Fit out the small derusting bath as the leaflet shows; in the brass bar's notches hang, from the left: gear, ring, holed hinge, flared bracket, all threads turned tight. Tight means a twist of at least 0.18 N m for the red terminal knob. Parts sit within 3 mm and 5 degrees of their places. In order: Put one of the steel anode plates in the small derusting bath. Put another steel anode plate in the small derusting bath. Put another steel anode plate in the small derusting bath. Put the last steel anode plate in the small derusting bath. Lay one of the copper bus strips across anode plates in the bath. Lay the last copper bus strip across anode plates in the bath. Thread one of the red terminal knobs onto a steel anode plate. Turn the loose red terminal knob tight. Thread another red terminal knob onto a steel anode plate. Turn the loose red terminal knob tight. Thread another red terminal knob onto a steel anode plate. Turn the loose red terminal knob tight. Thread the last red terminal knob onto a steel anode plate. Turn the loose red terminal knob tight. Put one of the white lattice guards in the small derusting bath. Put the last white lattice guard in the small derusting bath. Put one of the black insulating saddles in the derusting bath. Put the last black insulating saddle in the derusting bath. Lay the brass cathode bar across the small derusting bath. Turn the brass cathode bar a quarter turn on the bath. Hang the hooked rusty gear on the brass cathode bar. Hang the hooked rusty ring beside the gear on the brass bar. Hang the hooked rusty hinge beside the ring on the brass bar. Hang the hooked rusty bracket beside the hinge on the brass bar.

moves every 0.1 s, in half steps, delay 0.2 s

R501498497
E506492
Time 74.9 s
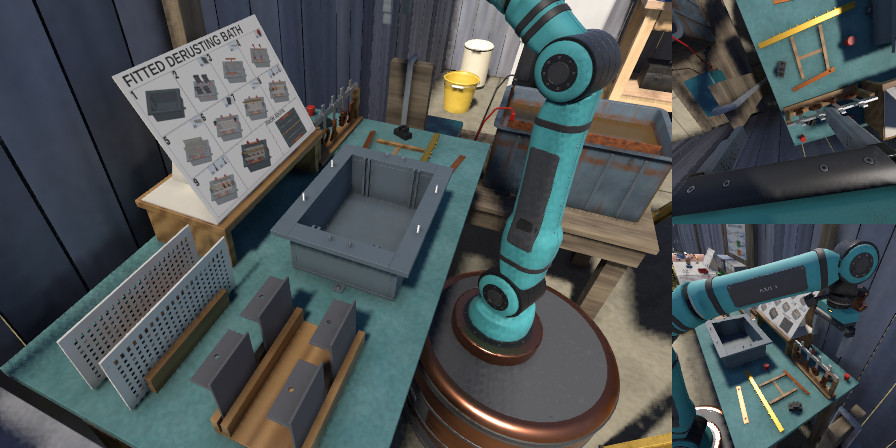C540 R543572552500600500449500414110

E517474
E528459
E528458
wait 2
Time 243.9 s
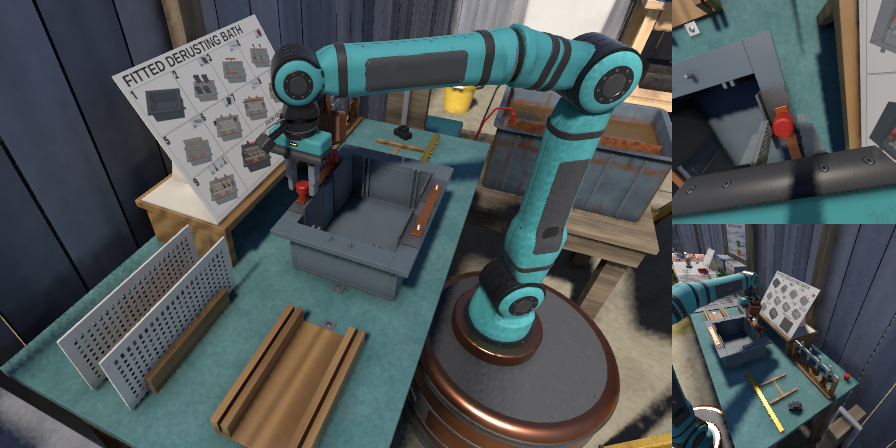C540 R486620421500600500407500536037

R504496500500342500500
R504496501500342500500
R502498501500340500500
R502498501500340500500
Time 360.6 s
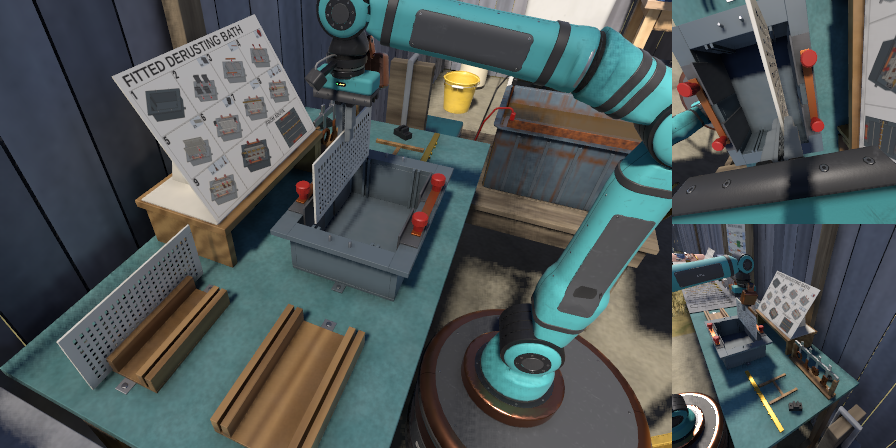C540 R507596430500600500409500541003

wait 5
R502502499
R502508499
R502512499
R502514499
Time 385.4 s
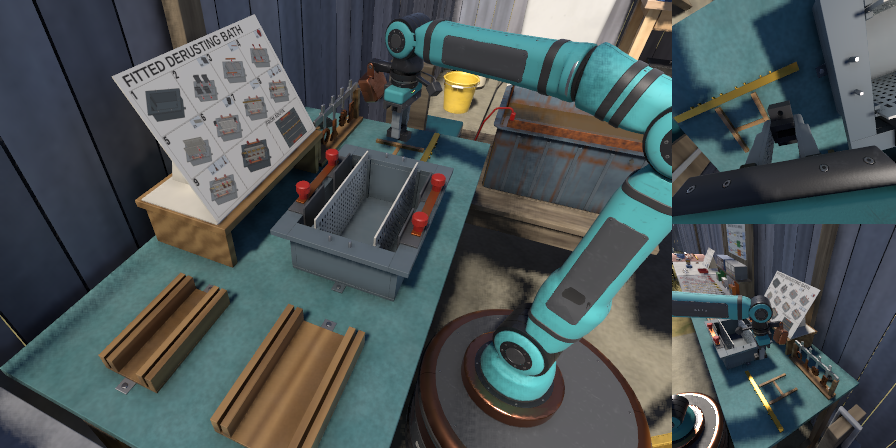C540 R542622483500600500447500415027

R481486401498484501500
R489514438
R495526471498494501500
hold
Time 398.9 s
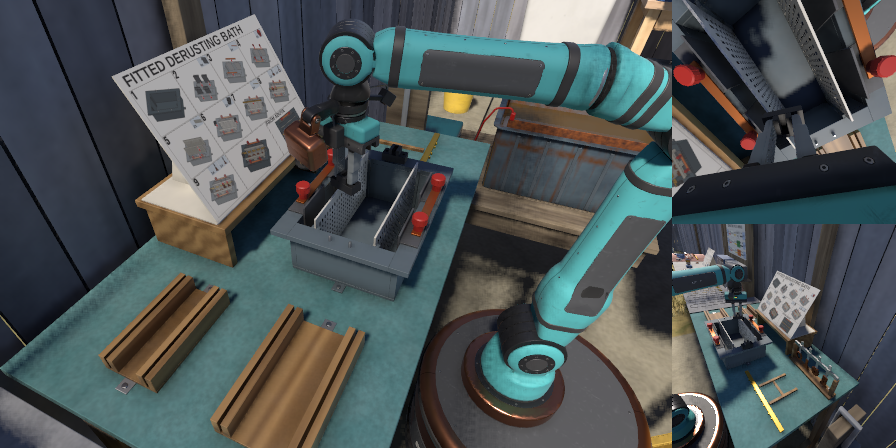C540 R507609412499600501575501434023

R490528397497464499500
R493540435
R498536470
hold
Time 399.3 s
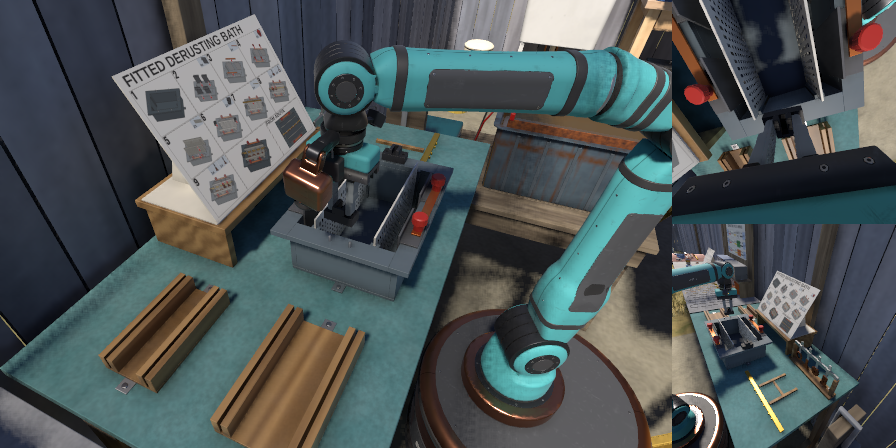C540 R505611391499600500589501455023

hold
hold
hold
hold
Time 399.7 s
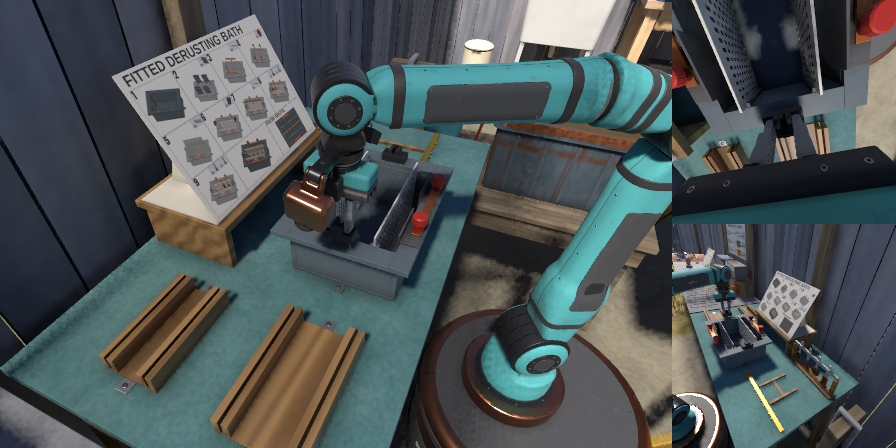C540 R505616387500600499591500459023

hold
R503498501
R503498503
hold
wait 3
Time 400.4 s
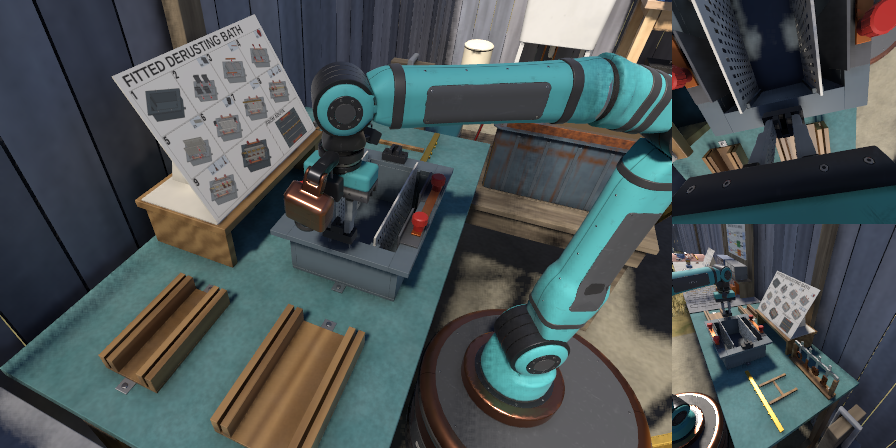C540 R505616388500600499591500459023

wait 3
R502504499
R502512499
R502516499
R502516499
R502510499
hold
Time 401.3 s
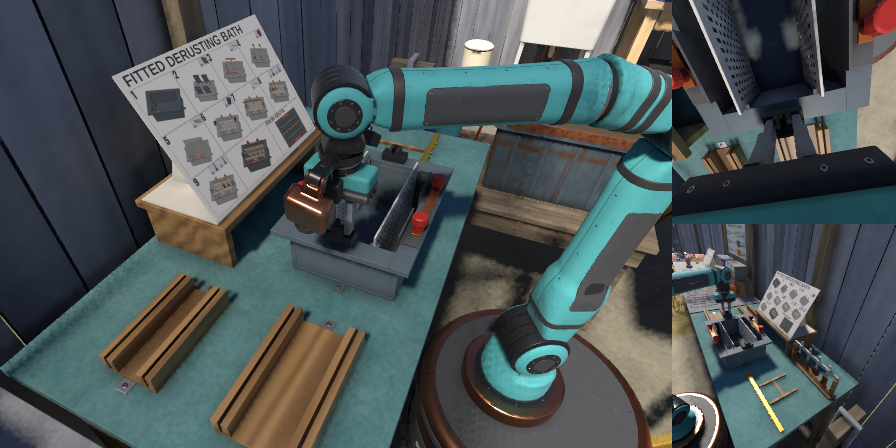C540 R505618388500600499591500459023

R502502499
hold
hold
R502508499
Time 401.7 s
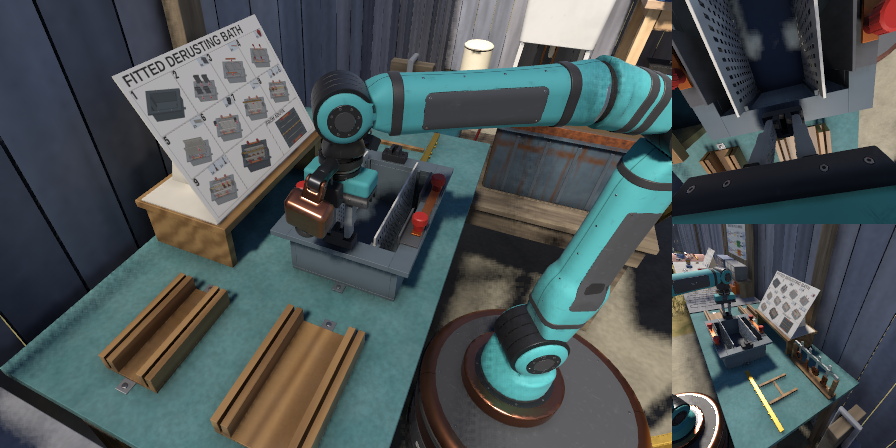C540 R505619388500600500591500459023

R502514499
R502514499
hold
hold
hold
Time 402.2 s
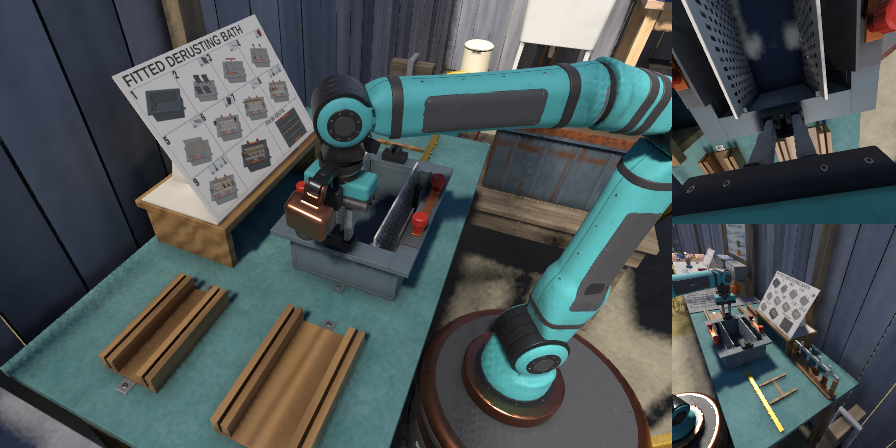C540 R505621388500600500591500459023

R502502499500500500512
hold
hold
hold
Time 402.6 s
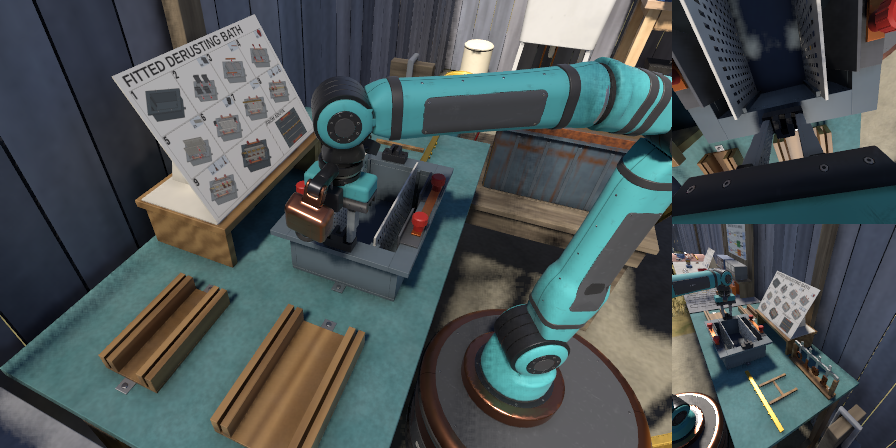C540 R505621388500600500591500459035

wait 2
R503478501
R505460506
R518444531
R535444563
R552458595
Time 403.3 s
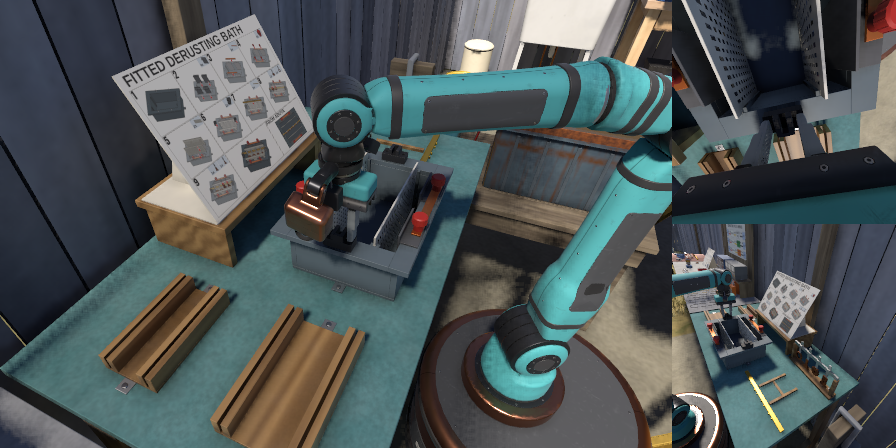C540 R505620388500600500591500459035

R565476620
R570490631
R573498638
R574500640
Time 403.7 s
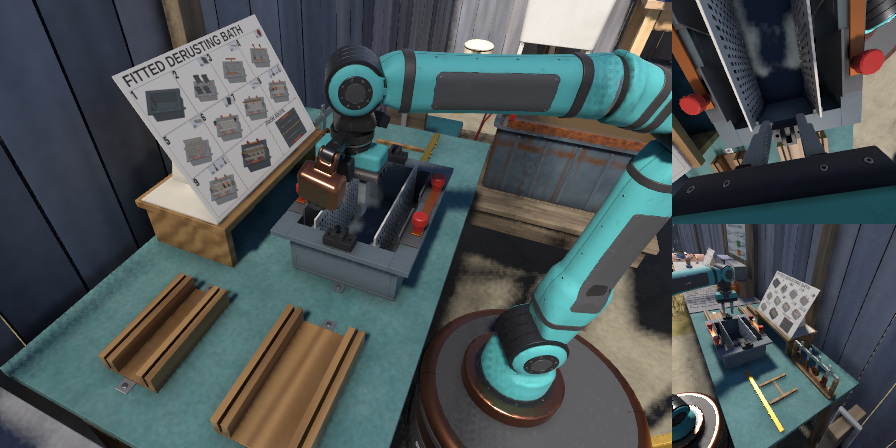C540 R510613399500600499591500459035

R574502640502498499500
R576500639
R576502639
R575502639
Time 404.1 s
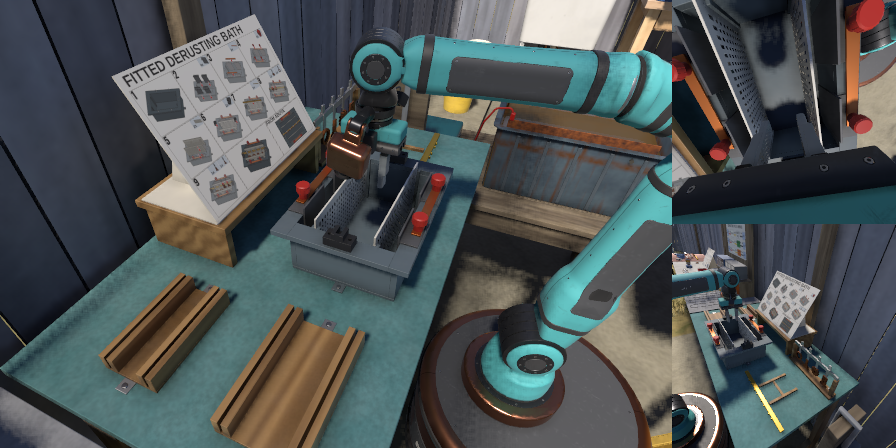C540 R521613420499600499591500459035

R575502640
R575502640
R575502640
R574502642
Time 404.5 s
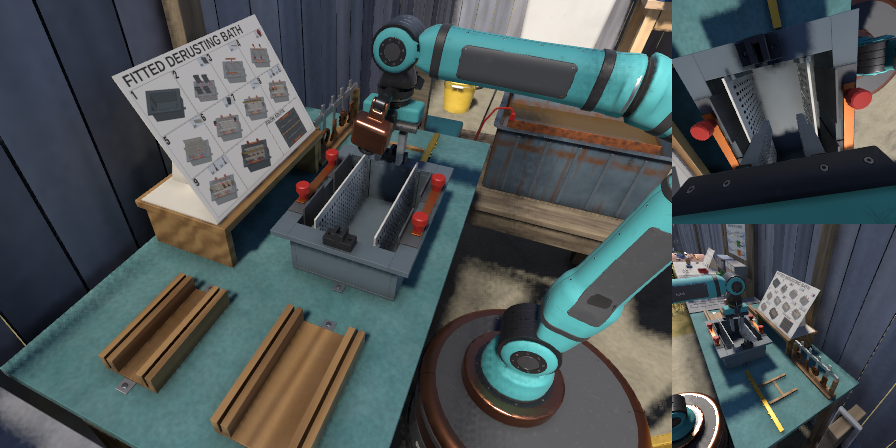C540 R532613440499600499592500460035

R574500642
R574500642
R575500640
R575502640
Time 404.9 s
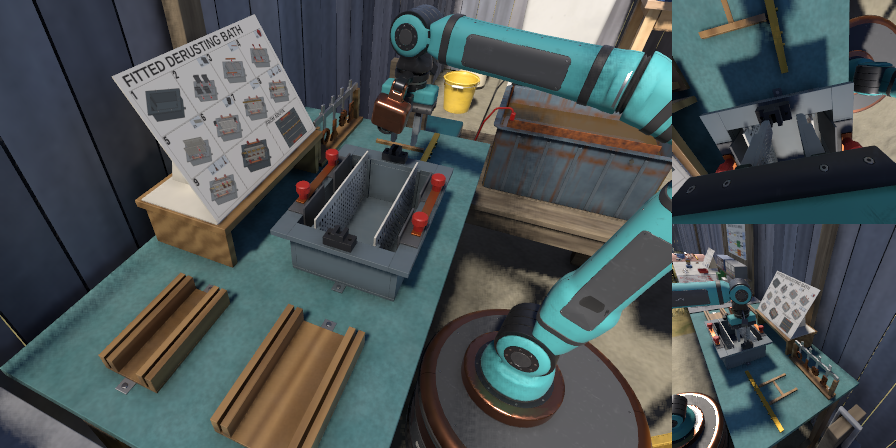C540 R542614461499600499592500460035

R575506640
R574516638
R572532632
R562552615
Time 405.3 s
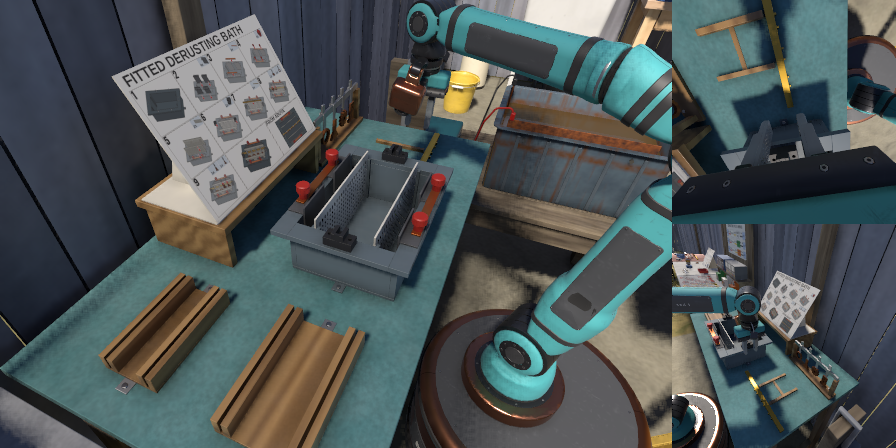C540 R553614482499600499592500460035

R550568594
R538584566
R527594545
R517600528
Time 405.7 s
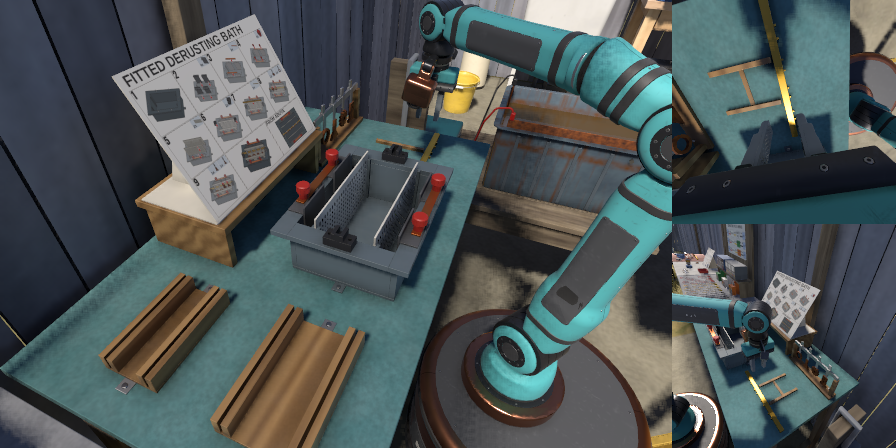C540 R562620501499600499592500460035

R510602513
R504592505
R503578501
R502550499
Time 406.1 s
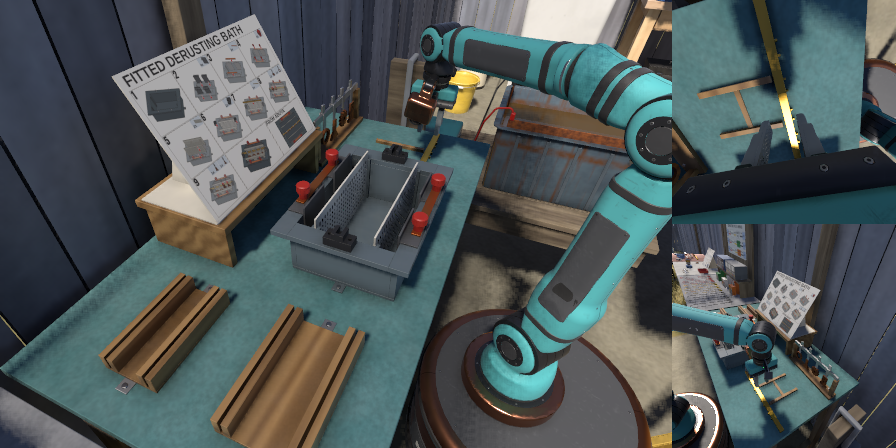C540 R566635507500600499592500460035

R502528499
hold
R501502497
hold
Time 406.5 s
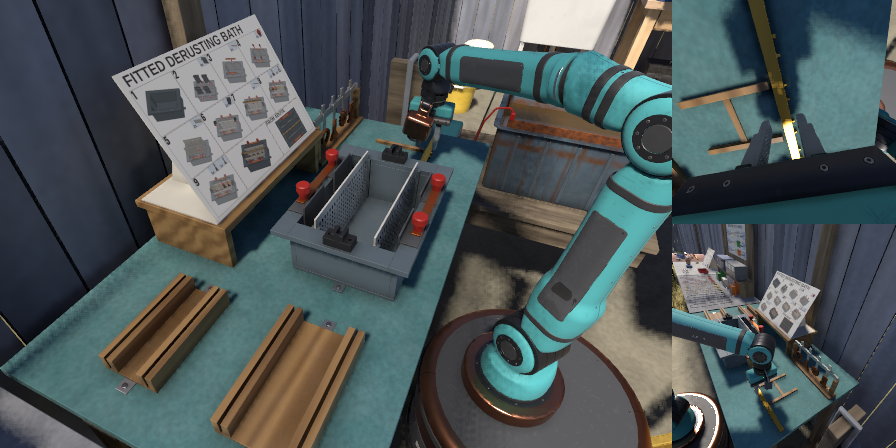C540 R566645507500600500592500460035

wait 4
R500498496
hold
hold
hold
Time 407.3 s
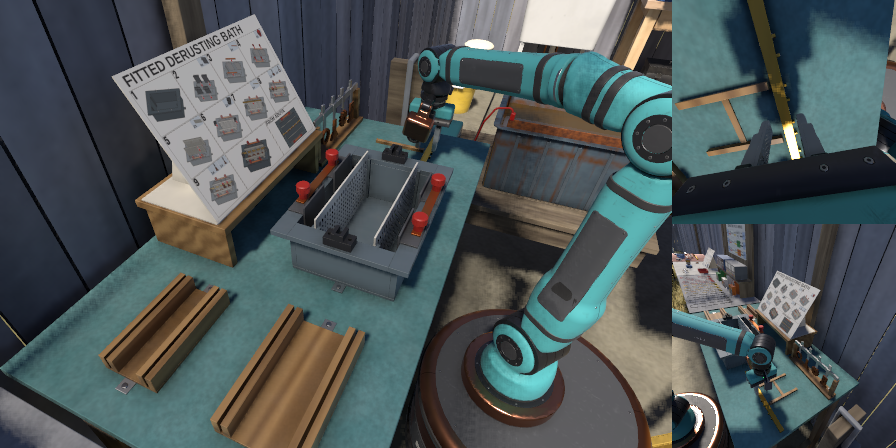C540 R566645507500600500592500460035

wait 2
R499508498
R501522497
R502542499
R502552499
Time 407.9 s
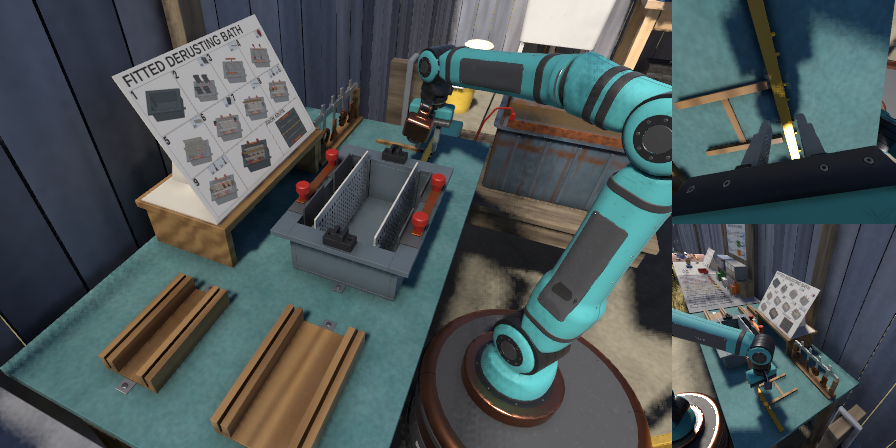C540 R566646507500600500592500460035

R502550499
R501540497
R501522497
hold
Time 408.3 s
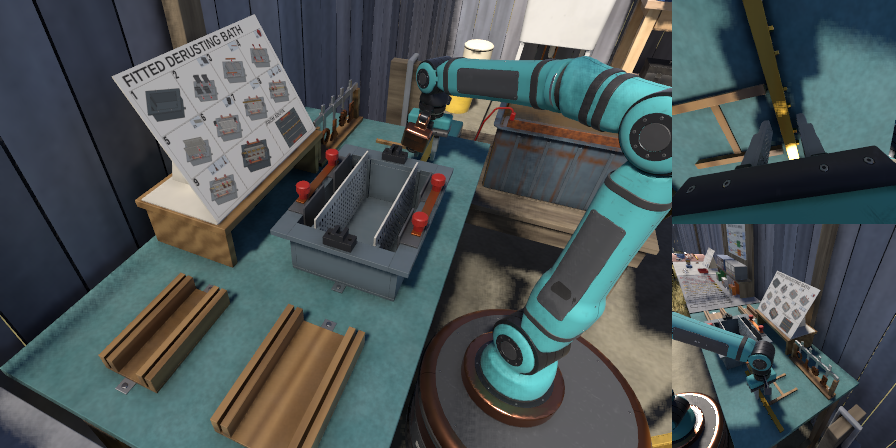C540 R566653507500600499592500460035

hold
hold
R499498498500500500465
hold
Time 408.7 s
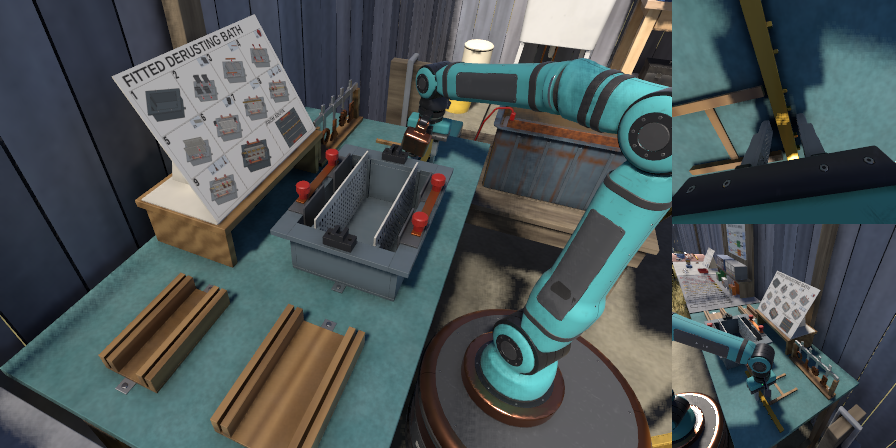C540 R566656507500600500592500460035

hold
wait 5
R502480499
R502456499
R502416499
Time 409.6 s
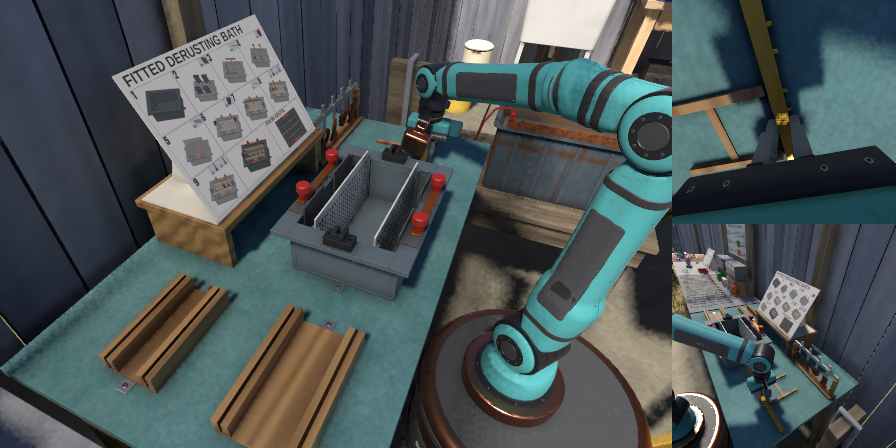C540 R566656507500600500592500460018

R501382497
R501354497
R499344494
R493344484
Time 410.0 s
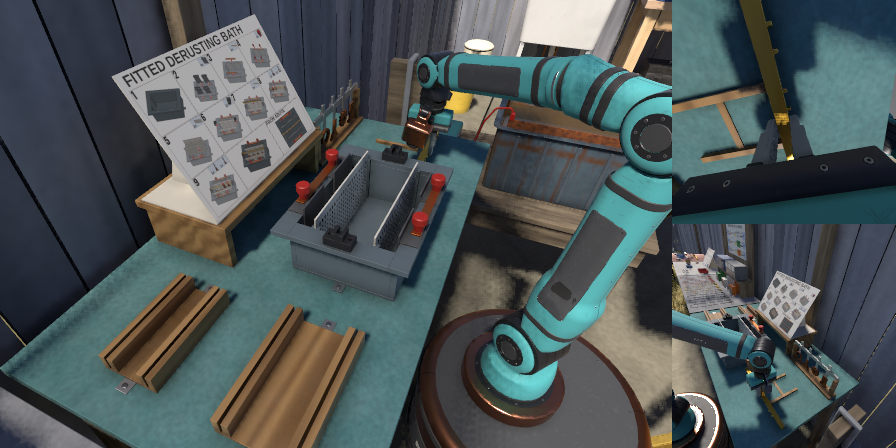C540 R566647507500600499592500460018

R485350467
R470368441
R458390416
R443420392
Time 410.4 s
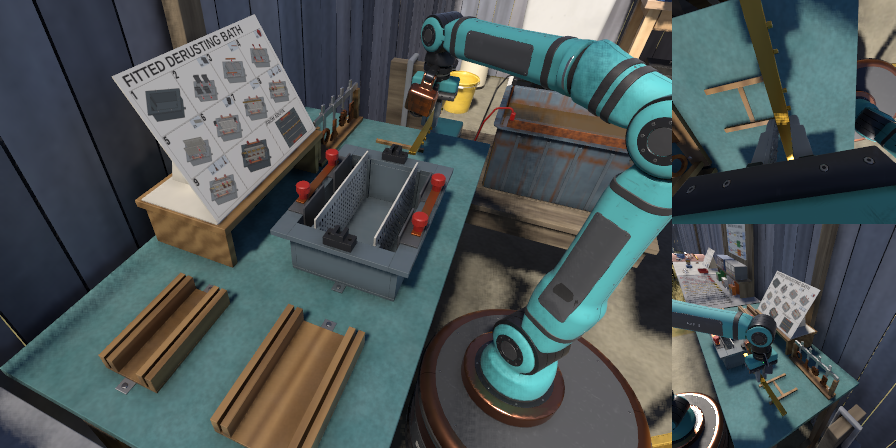C540 R565624505500600499592500460018

R436448375
R430472367
R428484363
R428492361
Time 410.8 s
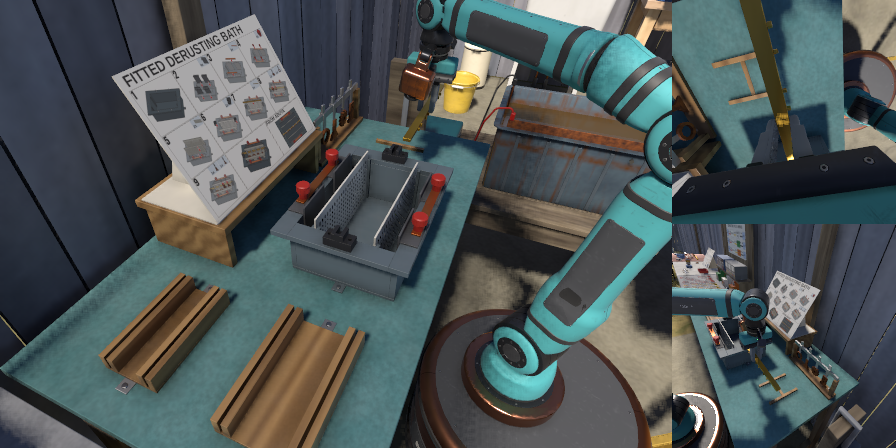C540 R558610492500600500591500460018

R428494361
R428496361
R428496361
R428496361499500503500
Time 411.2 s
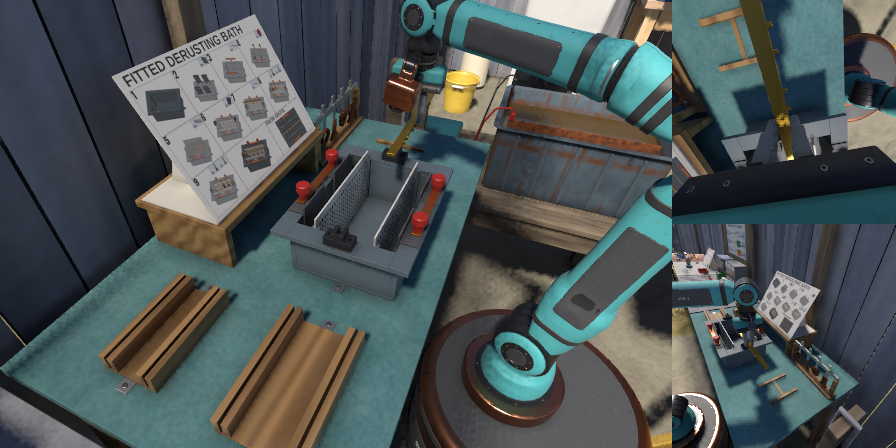C540 R547609472501600500591500460018

R428496361
R428496361
R427496362
R429500365
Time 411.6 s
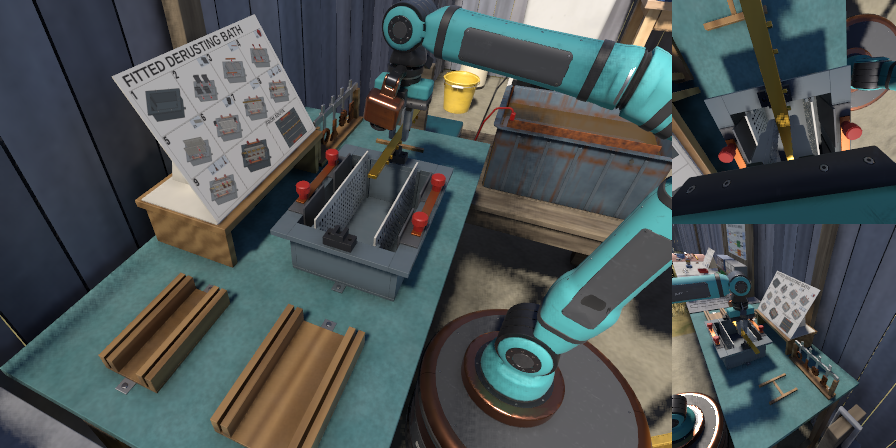C540 R536608451500600500591500459018

R433508374
R451524406
R469536440
R487532471
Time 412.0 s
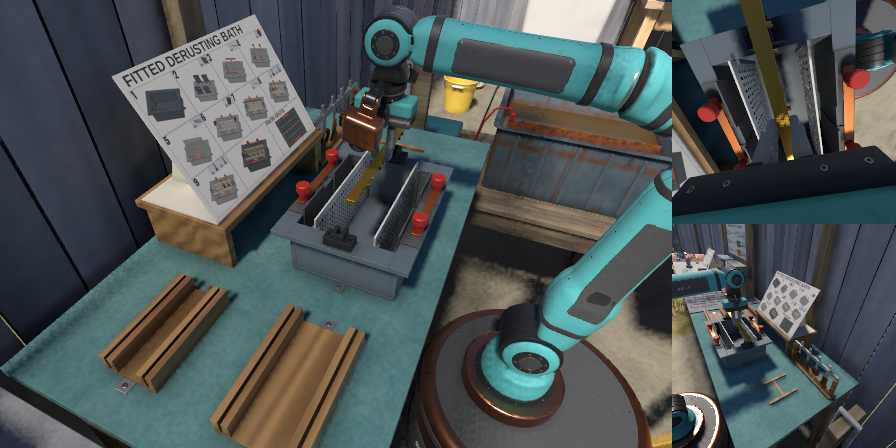C540 R525609431500600501591500459018

hold
R500508496
hold
R502498499
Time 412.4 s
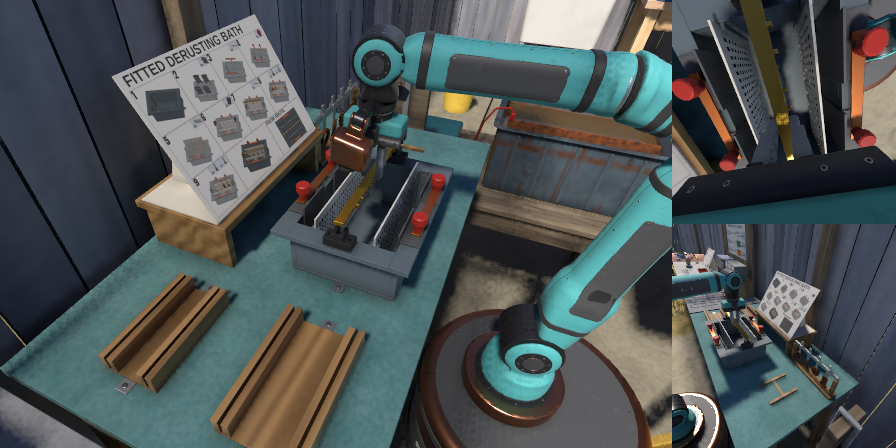C540 R521613424500600500591500460018

hold
hold
hold
hold
R503496501
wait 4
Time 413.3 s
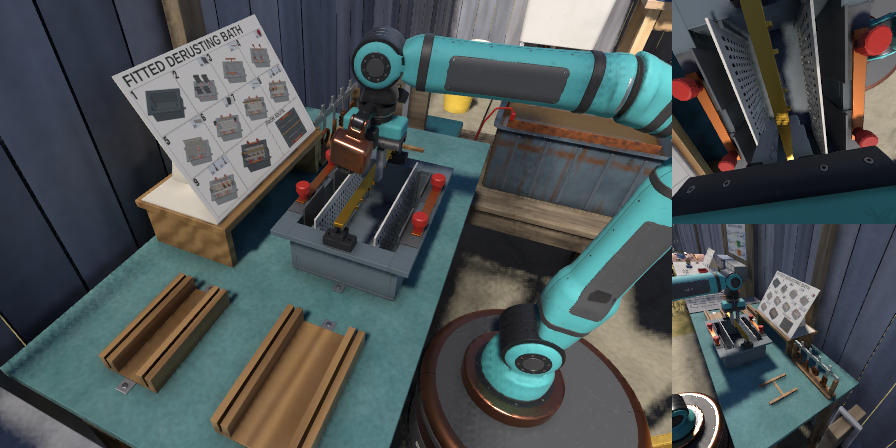C540 R521614424499600500591500460018

hold
R502502499
R502510499
R502516499
R502516499
R502510499
R502508499501502502514
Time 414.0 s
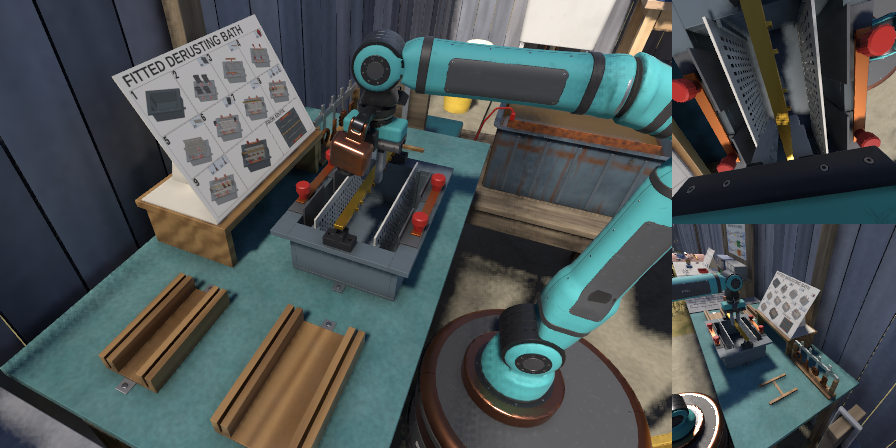C540 R521616424500600500591500460018

hold
hold
R502500499500500500500
hold
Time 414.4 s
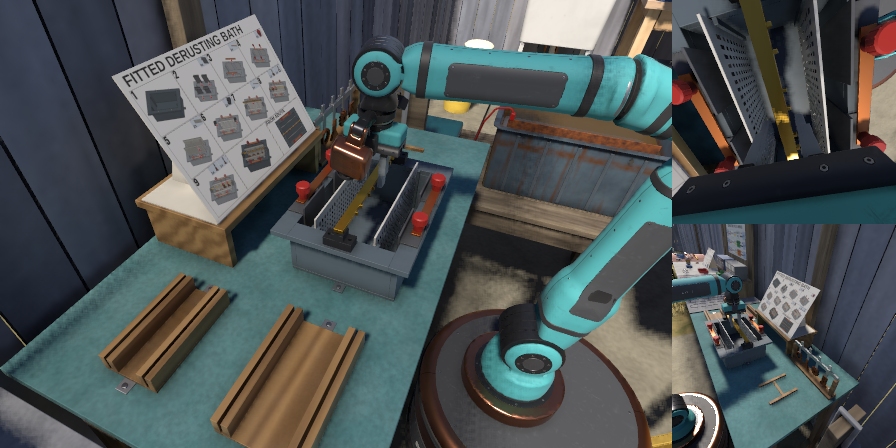C540 R521617424499600500591501459032

hold
R502480499
R504464498502500504500
R504456498509500520500
R505460498518500540500
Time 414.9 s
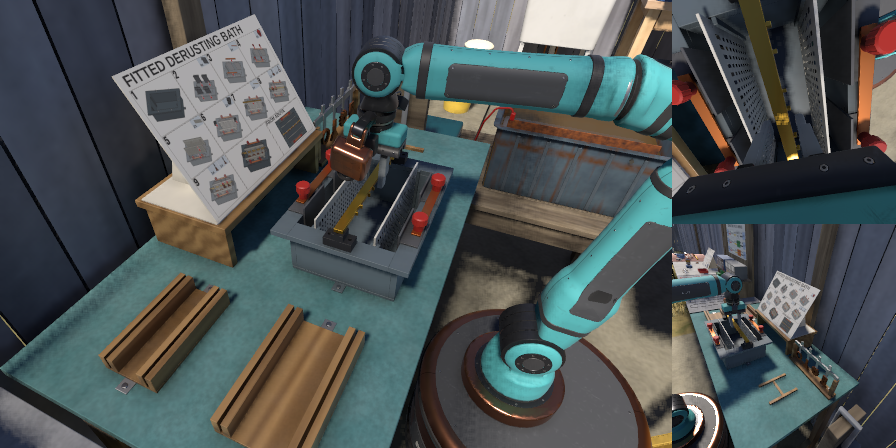C540 R521617424499600500591501459032

R508476499526500558500
R512488497531500569497
R512500497535500576500
R512502497536500580500
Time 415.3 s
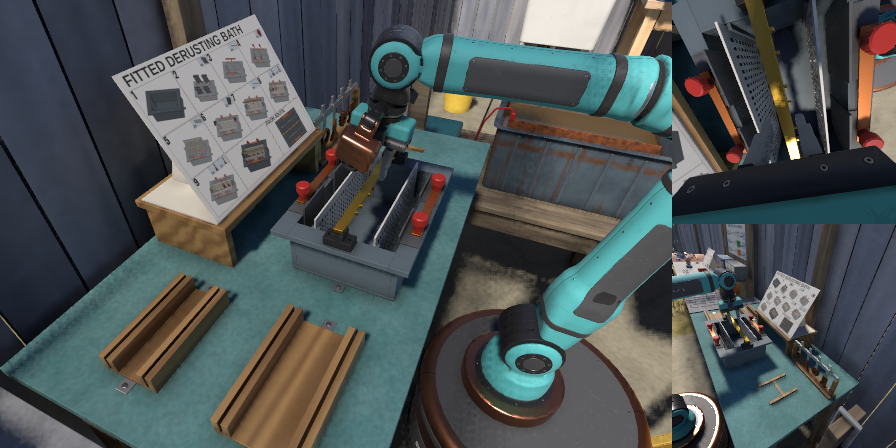C540 R521612424485599507590517459032

R513502494537498580500
R513500494537498580500
R515498493536498578500
R515498493534498575500
